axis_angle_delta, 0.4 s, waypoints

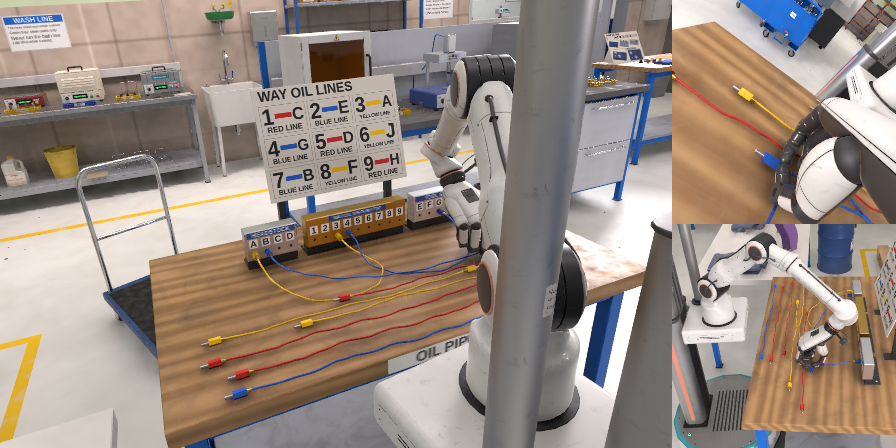R 482 -327 2, 0 -5 -100, -100 8 0, 0, tips 25 55 154, 27 76 156, 9 61 101, -14 57 90, -30 56 81. Base. Camera -311 472 590, 82 -41 -41, -47 -88 -6

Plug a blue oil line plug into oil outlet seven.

position: 0.0 0.0 2.6; thumb: 0.1 0.5 -0.2; index: 0.0 -0.5 -0.2; middle: 0.0 0.1 -0.6; ring: 0.0 0.1 -0.5; little: 0.0 0.2 -0.5
base: 0.0 0.0 0.0
